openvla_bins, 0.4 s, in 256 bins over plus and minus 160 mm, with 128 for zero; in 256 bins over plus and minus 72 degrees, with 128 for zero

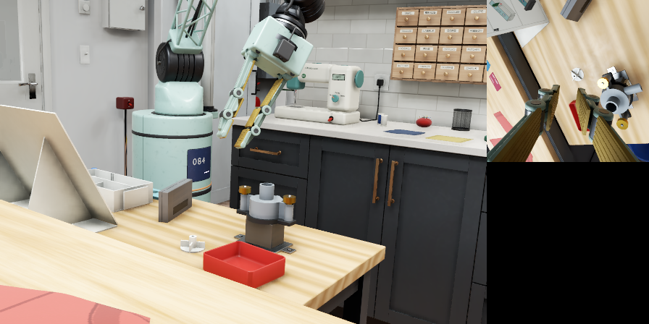R -17 -61 1063, -44 88 -17, 83 47 31, 32. Camera 1196, 4 -98 -19

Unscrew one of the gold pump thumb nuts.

135 143 132 124 184 110 47
